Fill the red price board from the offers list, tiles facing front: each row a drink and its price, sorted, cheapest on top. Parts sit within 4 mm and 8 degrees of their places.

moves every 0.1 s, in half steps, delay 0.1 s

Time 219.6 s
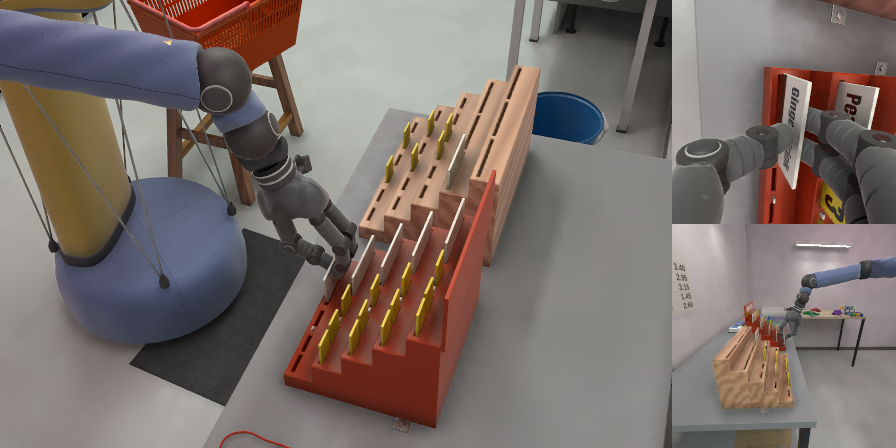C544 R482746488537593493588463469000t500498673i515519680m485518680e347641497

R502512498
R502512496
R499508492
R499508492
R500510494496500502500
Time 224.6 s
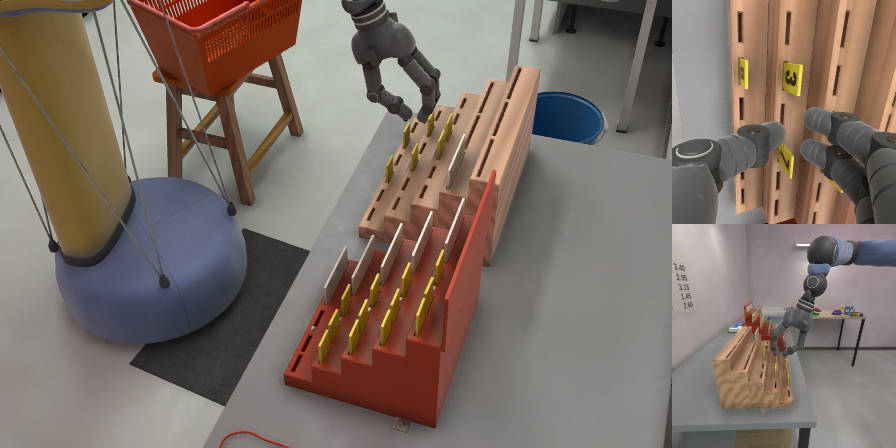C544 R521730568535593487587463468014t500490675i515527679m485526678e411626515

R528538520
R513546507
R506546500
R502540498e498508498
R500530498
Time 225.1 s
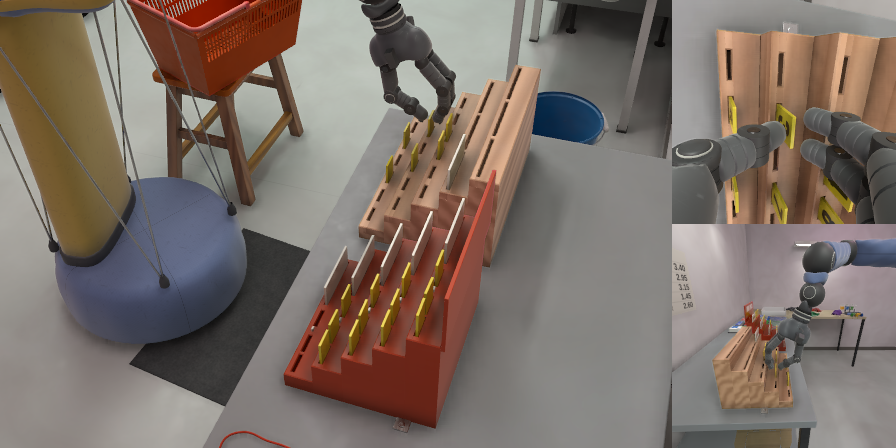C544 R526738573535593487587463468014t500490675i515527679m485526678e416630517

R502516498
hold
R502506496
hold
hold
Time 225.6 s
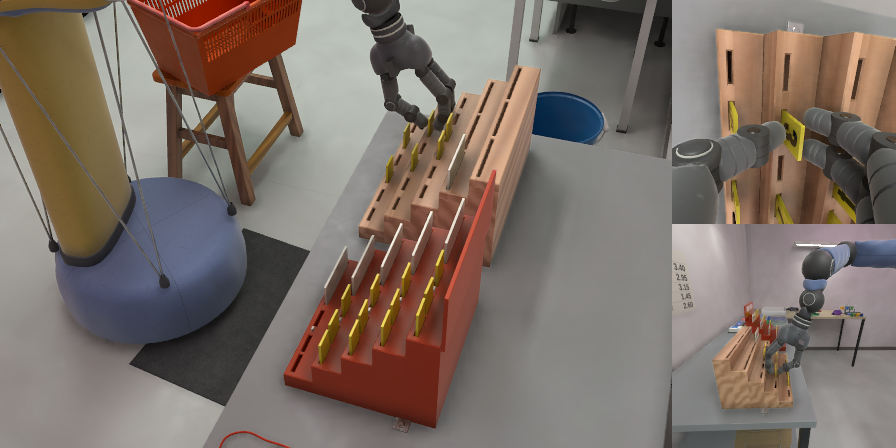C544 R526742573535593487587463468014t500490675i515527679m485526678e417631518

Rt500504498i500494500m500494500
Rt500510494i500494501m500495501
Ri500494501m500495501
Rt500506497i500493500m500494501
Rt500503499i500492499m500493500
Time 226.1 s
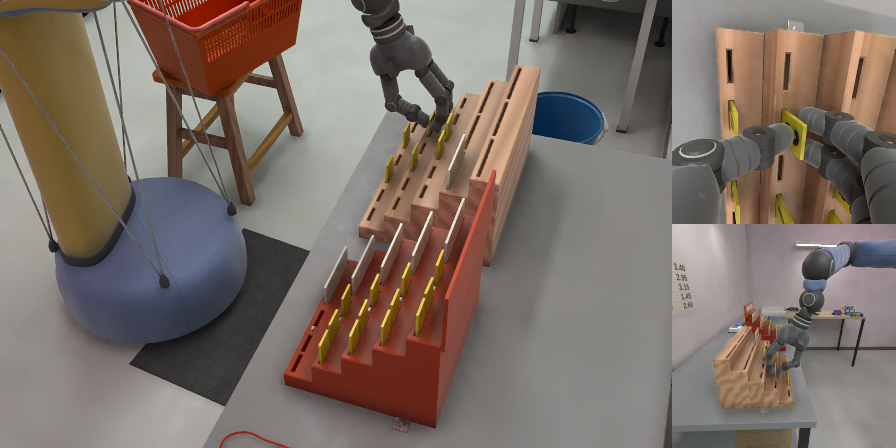C544 R526742573535593487587462468001t500498670i515521680m485522679e417631518

Rt500503500i500491498m500492499
Rt500504500i500492498m500491498
Rt500506499
hold
R502506498t500507497
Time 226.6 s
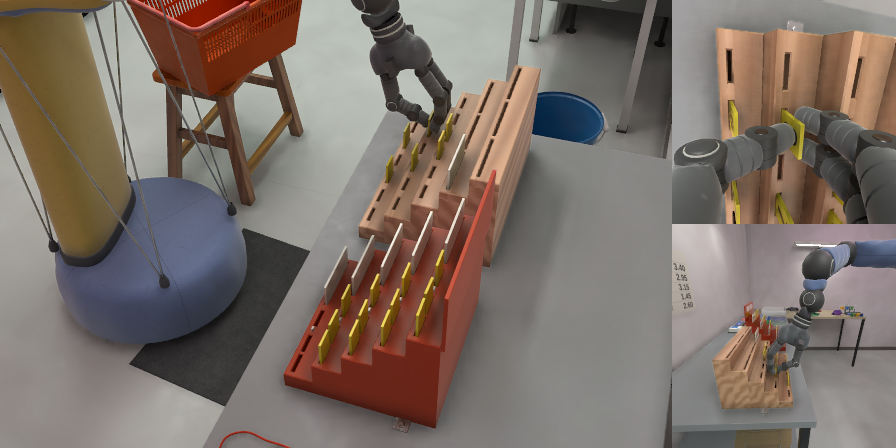C544 R526741573535593487587462468000t500499672i515518680m485519680e417631518

Rt500506496
hold
hold
R500500498
R500492498
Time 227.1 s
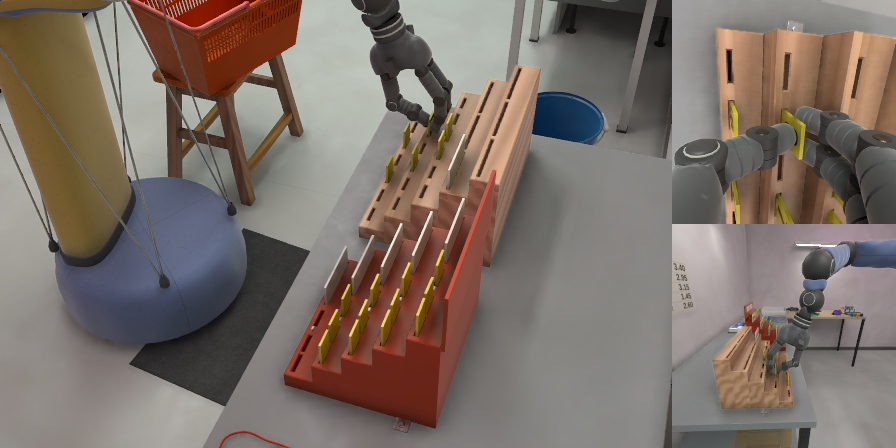C544 R525741573535593487587462468000t500499672i515519680m485519680e417630518

R502476498
R500460498
R490450495
R479450486e467470485
R466462469e450476476
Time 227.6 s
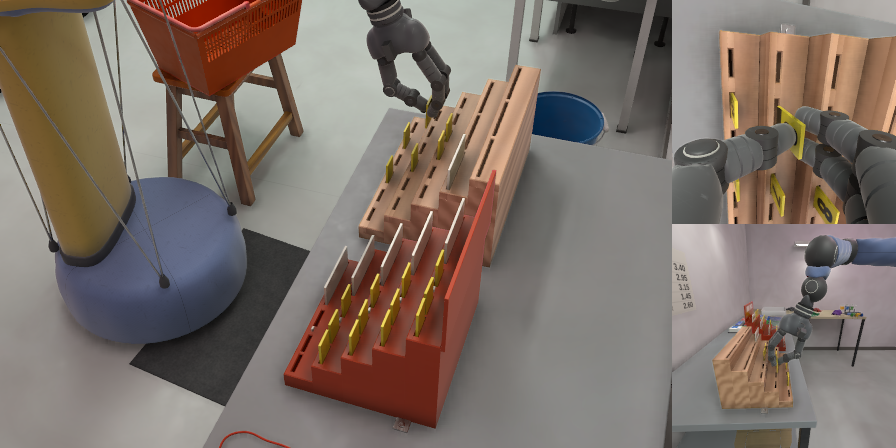C544 R523730572536593487587462468000t500499672i515519680m485519680e413626516

R452480448e429492464
R446498423e411508457
R445510405e397512454
R448514398e395514458
R450512396
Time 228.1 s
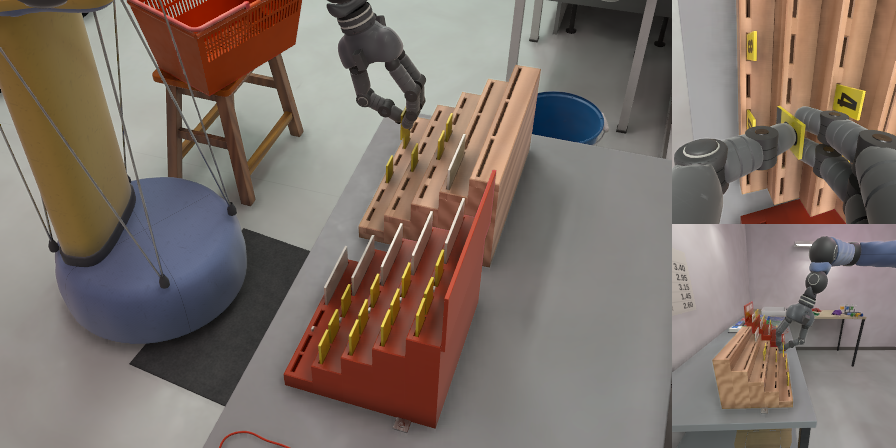C544 R510728553535593487587462468000t500499672i515519680m485519680e391627506

R450512396
R450514396498502500500
R452514396e402516476
R452514396
R452512396
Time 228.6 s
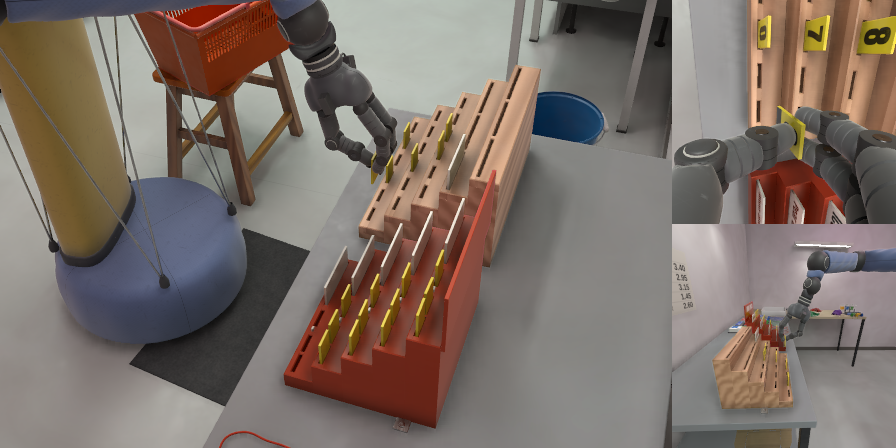C544 R496730526536592487587462468000t500499672i515519680m485519680e368633499

R450516396
R450514396
R450514396
R452512396
R452512396
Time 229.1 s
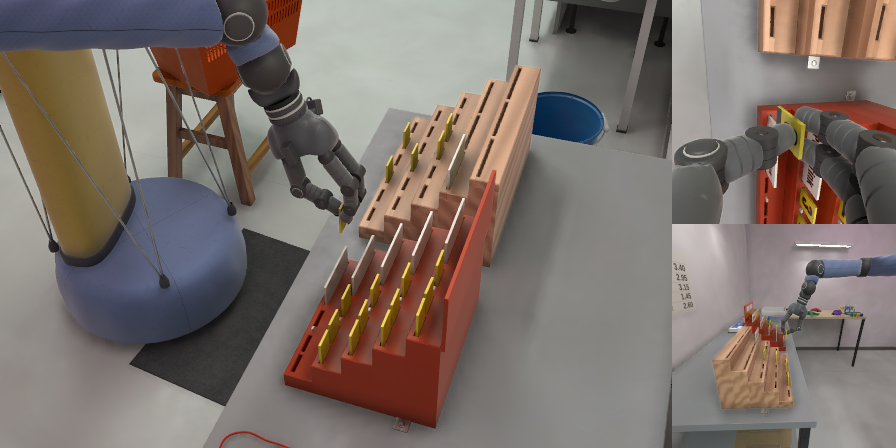C544 R483732499535593487587462468000t500499672i515519680m485519680e348639497

R452514396
R454516398
R465518407
R478522422
R494534447
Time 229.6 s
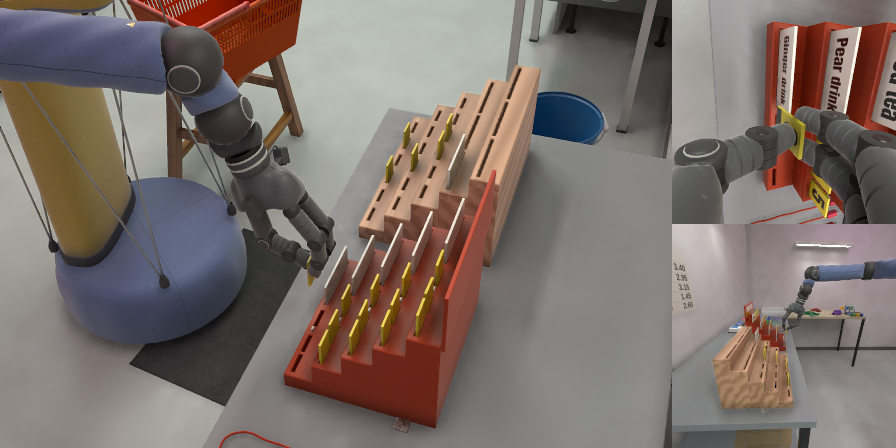C544 R473736475535593487587462468000t500499672i515519680m485519680e337643497

R507542468
R515542483
R517538491e500496500
R512528495500500498500
R508518497
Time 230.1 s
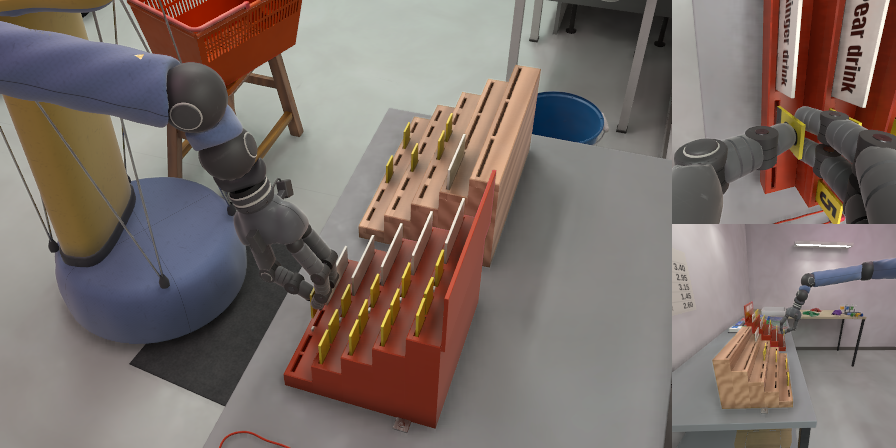C544 R475744470535593487587462468000t500499672i515519680m485519680e341643497

hold
hold
hold
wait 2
R502508498
R502512498498498502500
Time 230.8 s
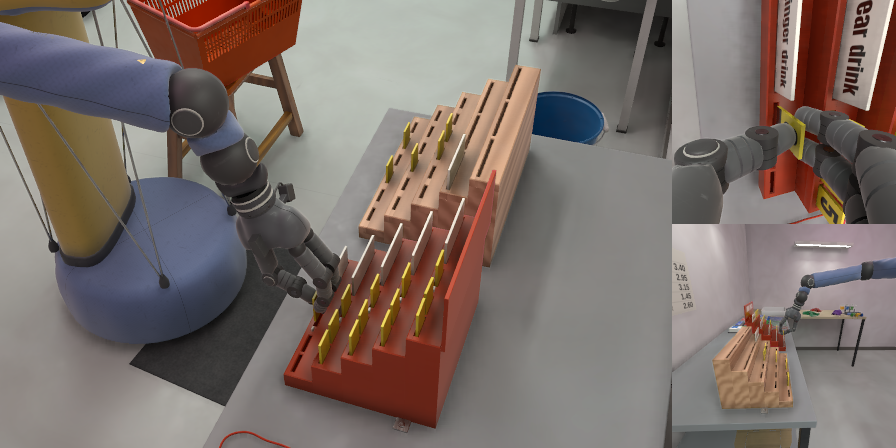C544 R475745470536592487586462468000t500499672i515519680m485519680e341642497

R502514500
R504514500500500500500
R502516498
R502516498
R502516498
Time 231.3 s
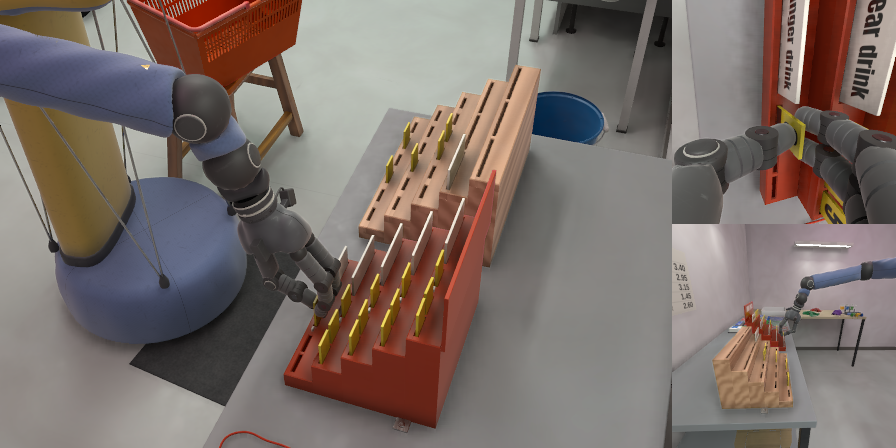C544 R475748470536592487587462468000t500499672i515519680m485519680e342643497

R502516498
R500516498
R502514500
R502512498
hold
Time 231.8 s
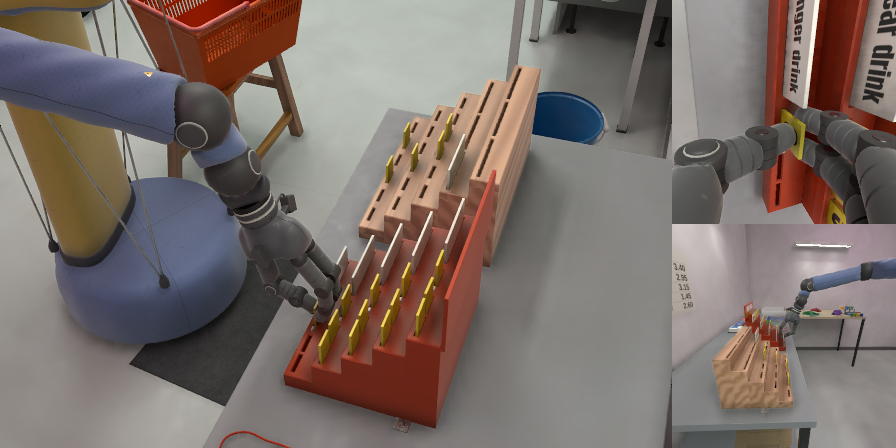C544 R475751470536592487587462468000t500499672i515519680m485519680e343643497

hold
Rt500490505i500507500m500507500
Rt500484507i500506499m500506499
Rt500483507
Rt500493502i500505499m500505499
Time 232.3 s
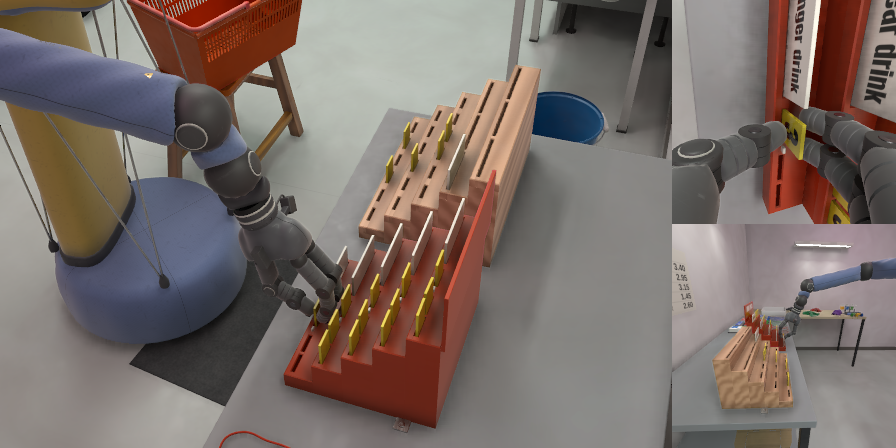C544 R475751470536592487587462468016t500485678i515524679m485524679e343643497

Rt500503499i500503500m500503500
Rt500506497i500502499m500502499
Rt500506498
hold
hold
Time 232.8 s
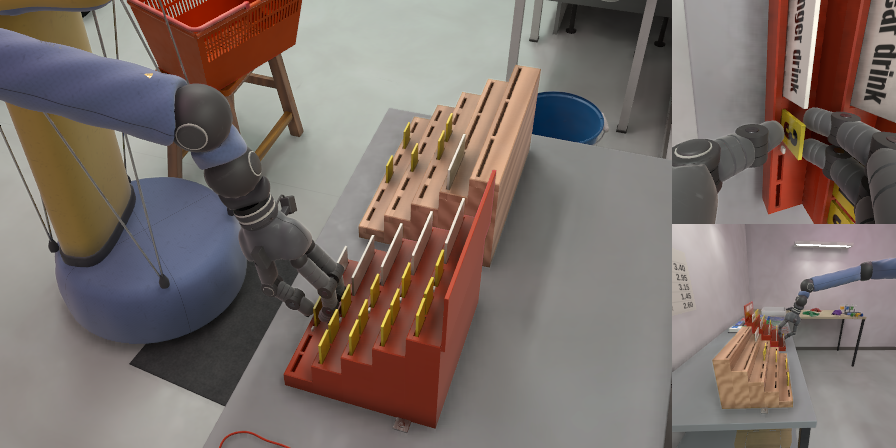C544 R475751470536592487587462468014t500490676i515526678m485526678e343643497

hold
R502498500
R502490500
R502476498
R502462500
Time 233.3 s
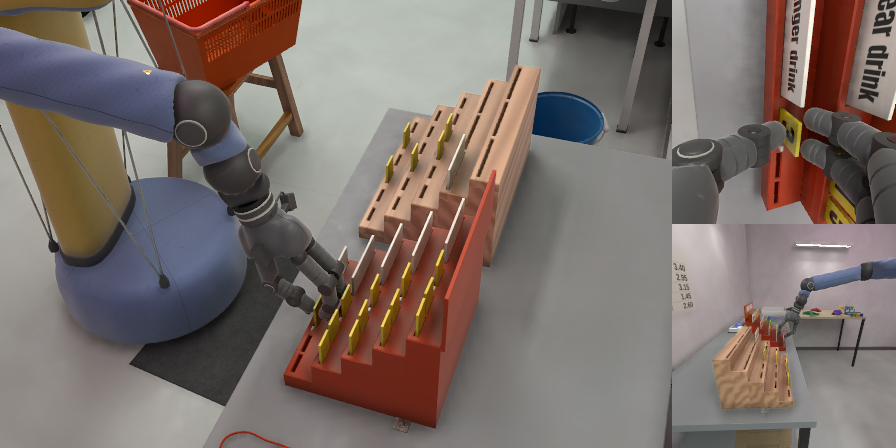C544 R475748470536592486587461468014t500490676i515527678m485527678e342643497

R501454508
R502452522
R511460541
R523470560
R538480575
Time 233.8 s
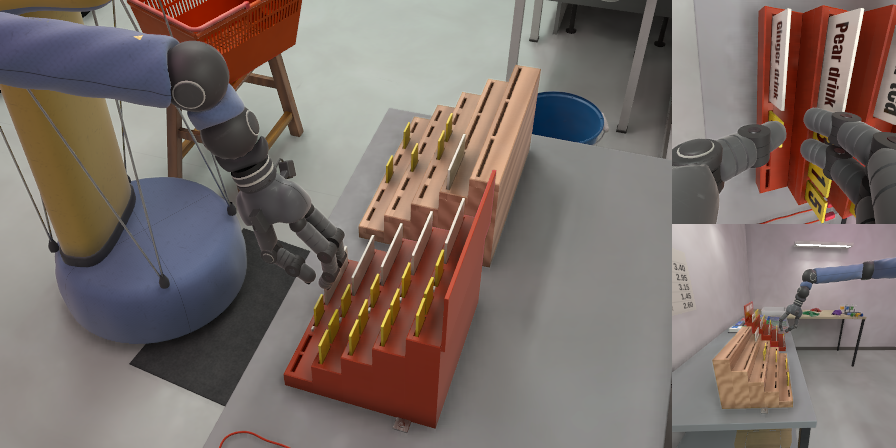C544 R477736478536592486587461468014t500490676i515527678m485527678e341642497

R551484584
R559486589
R559486587
R559484587
R559484587e557456509
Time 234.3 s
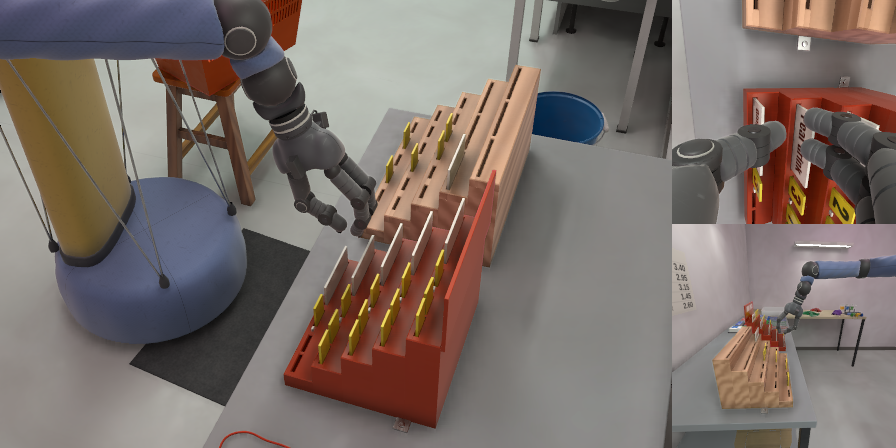C544 R491731501536592486587461468014t500490676i515527678m485527678e356640497

R559486587
R565478593
R572472604
R565486593502500502500
R559486585e573472520
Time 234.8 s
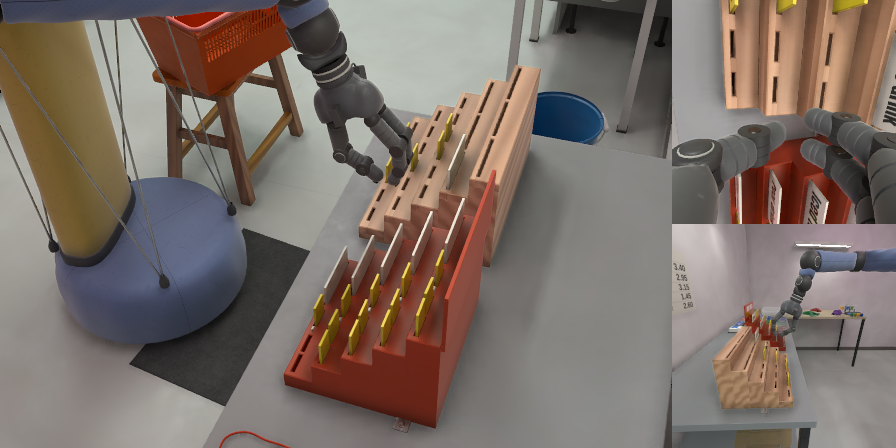C544 R506726524536592486587462468014t500490676i515527678m485527678e376631501

R559486585
R559484585
R561486585
R564488579e576474532
R566492576
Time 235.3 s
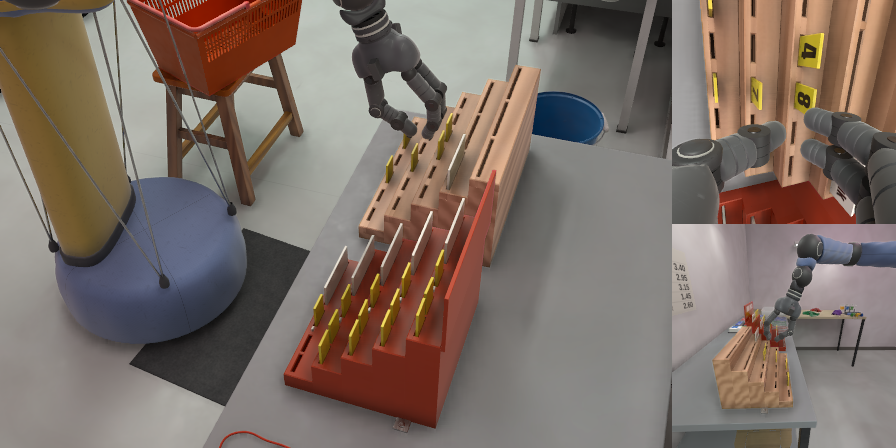C544 R522721547535593487587462468014t500490676i515527678m485527678e398625509

R560502557
R549518538
R531534518
R516546505
R504548498e498510498
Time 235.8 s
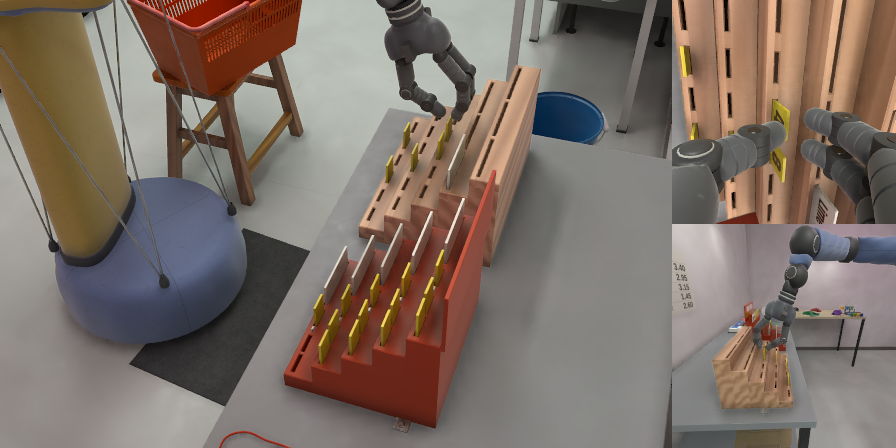C544 R532726557535593487587463468014t500490676i515527678m485527678e411626515

R502540498
R502528498
R500518498
hold
hold
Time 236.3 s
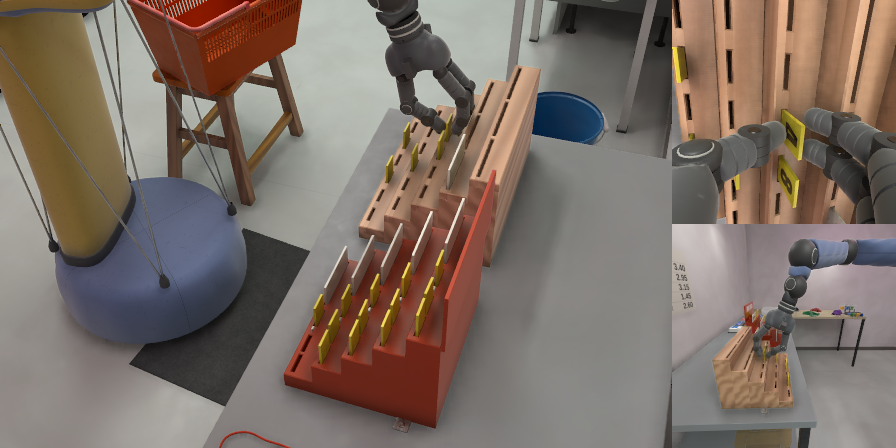C544 R532732557535593487587462468014t500490676i515527678m485527678e412627515

hold
Rt500510494i500495501m500495501
hold
Ri500495501m500494501
Ri500493500m500493500
Ri500492499m500492499
